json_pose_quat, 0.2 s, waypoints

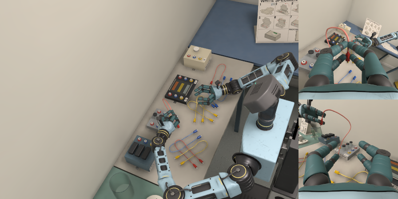R 455 -255 155, 76 64 0, 64 -76 0, 48, tips 19 -32 131, 19 32 131, -19 32 131, -19 -32 131. L 513 -34 230, 13 -97 -18, -91 -19 37, 0, tips 18 5 131, 19 -8 133, -19 -13 131, -19 10 132. Base. Camera -12 835 1615, 38 -51 -77, -88 -46 -13
{"right": {"position": [0.455, -0.255, 0.155], "rotation": [0.242, -0.666, -0.243, -0.663], "gripper": 0.048, "thumb": [0.019, -0.032, 0.131], "index": [0.019, 0.032, 0.131], "middle": [-0.019, 0.032, 0.131], "ring": [-0.019, -0.032, 0.131]}, "left": {"position": [0.513, -0.034, 0.230], "rotation": [0.506, 0.666, -0.385, 0.389], "gripper": 0.000, "thumb": [0.018, 0.005, 0.131], "index": [0.019, -0.008, 0.133], "middle": [-0.019, -0.013, 0.131], "ring": [-0.019, 0.010, 0.132]}, "base": [0.000, 0.000, 0.000]}

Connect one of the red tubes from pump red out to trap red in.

{"right": {"gripper": 0.049, "thumb": [0.019, -0.033, 0.131]}, "left": {"position": [0.510, -0.027, 0.248], "rotation": [0.461, 0.603, -0.539, 0.365], "thumb": [0.019, -0.009, 0.125], "index": [0.019, 0.016, 0.120], "middle": [-0.019, 0.007, 0.122], "ring": [-0.019, -0.012, 0.121]}}
